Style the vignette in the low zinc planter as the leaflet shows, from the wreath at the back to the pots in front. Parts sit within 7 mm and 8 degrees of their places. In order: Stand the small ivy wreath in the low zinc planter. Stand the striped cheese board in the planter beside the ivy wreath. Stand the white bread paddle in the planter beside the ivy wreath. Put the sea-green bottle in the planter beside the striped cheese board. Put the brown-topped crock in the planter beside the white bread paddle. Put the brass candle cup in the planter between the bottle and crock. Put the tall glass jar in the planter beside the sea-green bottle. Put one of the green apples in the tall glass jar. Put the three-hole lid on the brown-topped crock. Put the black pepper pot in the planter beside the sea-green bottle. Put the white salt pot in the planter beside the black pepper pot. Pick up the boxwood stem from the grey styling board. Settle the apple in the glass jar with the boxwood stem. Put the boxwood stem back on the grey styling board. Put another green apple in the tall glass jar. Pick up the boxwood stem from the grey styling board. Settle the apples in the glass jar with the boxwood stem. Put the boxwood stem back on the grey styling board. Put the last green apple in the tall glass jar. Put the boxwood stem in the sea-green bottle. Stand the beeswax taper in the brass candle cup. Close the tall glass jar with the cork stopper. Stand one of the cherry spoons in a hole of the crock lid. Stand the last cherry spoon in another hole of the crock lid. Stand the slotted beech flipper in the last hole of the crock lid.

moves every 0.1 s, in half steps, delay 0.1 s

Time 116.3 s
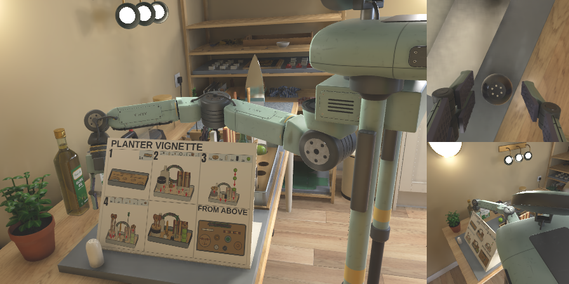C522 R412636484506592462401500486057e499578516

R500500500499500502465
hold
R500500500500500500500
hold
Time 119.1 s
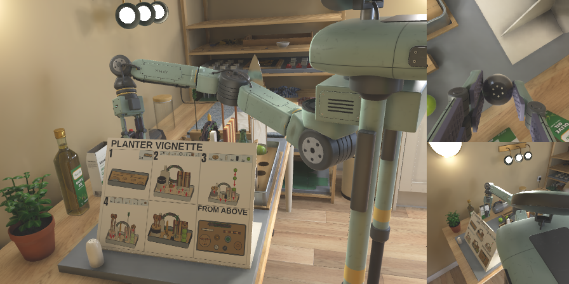C522 R434601517510592462430479431034e513564527

R590484473501464513500
R590484459501464513500
R587484447502464511500
R588484443505464511500
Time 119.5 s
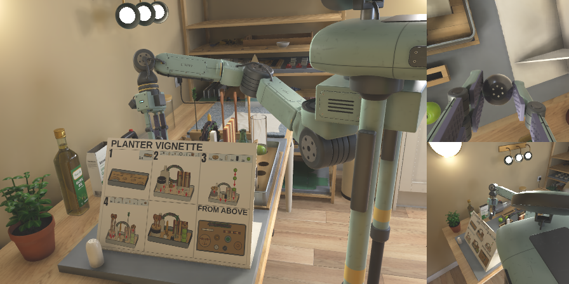C522 R453598511510594466453474415034e533562538

R587484440506464509500
R590486444507462507500
R596488453508462506500
R601488466509462504500
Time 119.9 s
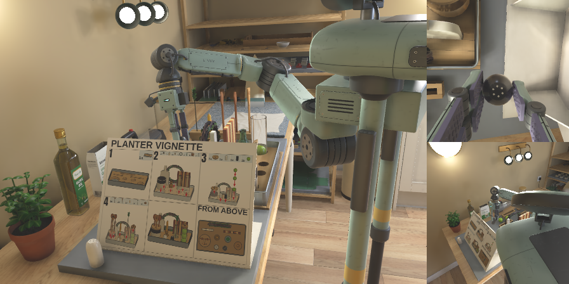C522 R472595499510596475480477405034e547560542

R604490485510464499500
R604492502511464498500
R602496524514464497500e582480496
R595498541515464496500e588474491
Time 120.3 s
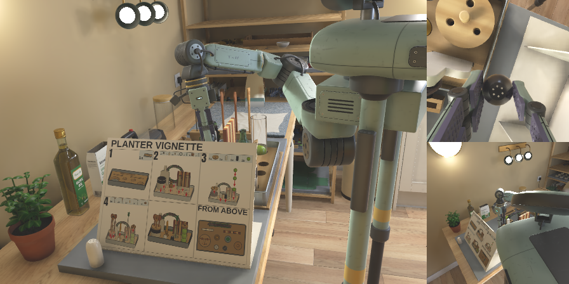C522 R494593497514598487506486401034e561559545

R587500557514464493500e586472485
R577504568514464490500e578486487
R571506578514464490500e577484481
R562508580514466490500e574480475
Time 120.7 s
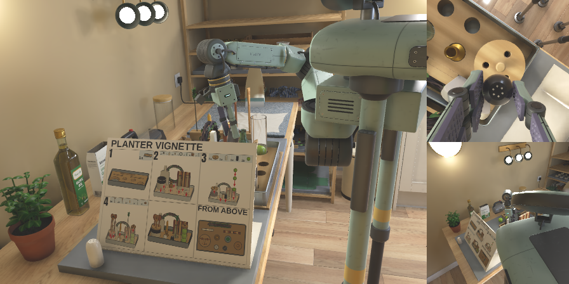C522 R512594510520598502532495405034e580555542

R560512583514466490500e574480472
R560518583514464490500e574482468
R559528582512466489500e568498473
R557540584509470489500e565514478
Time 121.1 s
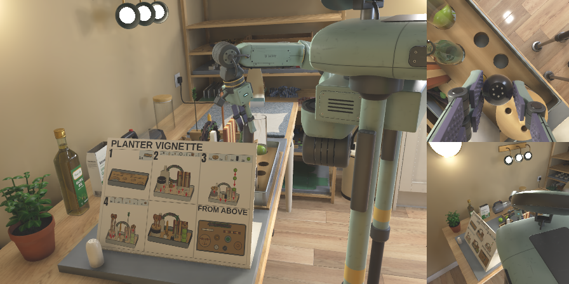C522 R525597528524596516555500417034e596551537

R551558575508480491500e555516481
R545570566507488493500e545518487
R534576546506494494500
R521574530502498497500
